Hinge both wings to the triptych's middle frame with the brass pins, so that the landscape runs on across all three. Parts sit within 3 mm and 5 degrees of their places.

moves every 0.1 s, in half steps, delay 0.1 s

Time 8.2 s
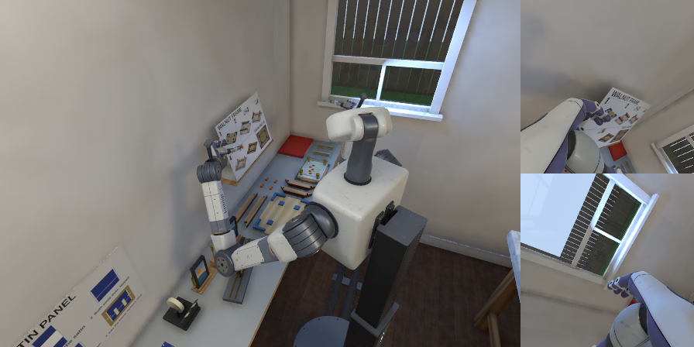C537 R585652582447495585580531552096t515488623i521606624m504606625r487607622l472604602e583729519 L456665511566522572575489434070t515496624i524413625m506410625r490460567l478461560e457719410

L509604501454496535500t500488500i500512500m500512500
L510606503452496536500t500489500i500505500m500512500
L510606505452496536500t500497500i500505500m500505500
L510608505454496535500t500498500m500504500
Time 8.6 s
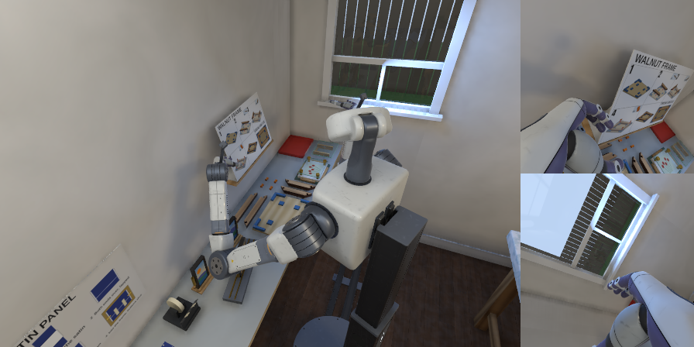C537 R584652582447495585580531552096t515488623i521606624m504606625r487607622l472604602e583729519 L458688511554558561579489440041t515482624i524425625m506425625r490460566l478461560e453716407

L511610506454496535500t500501500i500501500m500501500
L511608506454496535500t500492499i499504499m500505499r500500499l501500499
L511610506452496536500t500499500i500501500m500501500r499500500l501500500
L511608506454496535500t500491499i500505500m500504499r500500499l500500499
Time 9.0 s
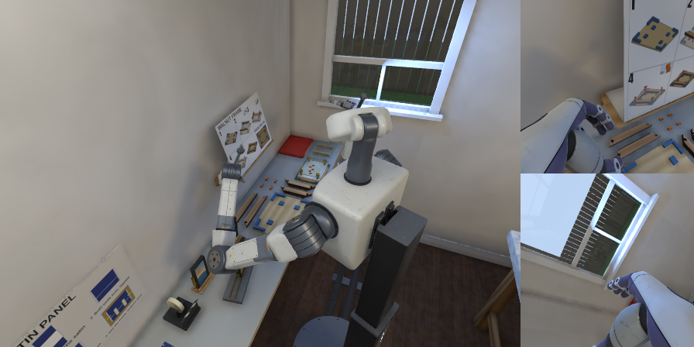C537 R584652582447495585580531552096t515488623i521606624m504606625r487607622l472604602e583729519 L459715511531589534584491447033t515478624i523429625m506429625r490460566l479461559e453714411

L507612508452496536500t500501500i500498500m501499500r500500501l500500501
L498610511454496535500i500498500l500501500
L484606513454496535500l501500500
L470602516457496532500e517488554
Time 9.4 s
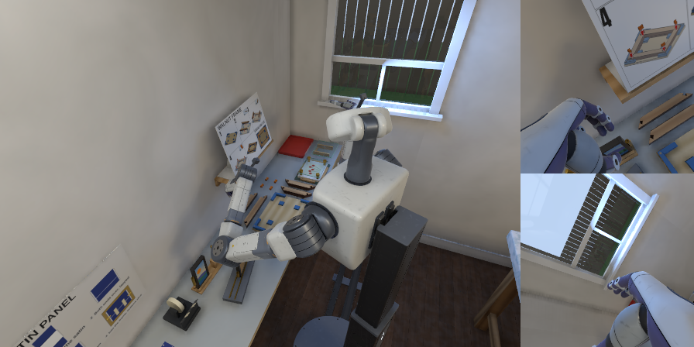C537 R585652582447495585580531551096t515488623i521606624m504606625r487607622l472604602e583729519 L458736512510599507587495451034t515478624i524428625m507428625r490460566l479461560e457714421

L462586517463498527500e515484550
L466562513474498521500
L477536507484500515500
L488516502494500507500
